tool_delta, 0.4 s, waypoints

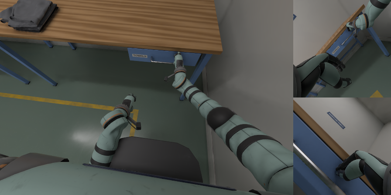R 165 560 539, 3 53 85, 2 -85 53, 0, tips 12 34 103, 19 40 105, 4 39 103. L -83 551 219, 4 98 20, -16 21 -96, 31, tips 12 -17 104, 17 -61 105, 3 -61 105. Base. Head 8 55. Camera 1301, -2 91 42, 100 2 0

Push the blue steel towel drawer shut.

R500502503498500500500t500503499i501502501m500502501 L500500500t500500500i500500500m500501500 B500500500
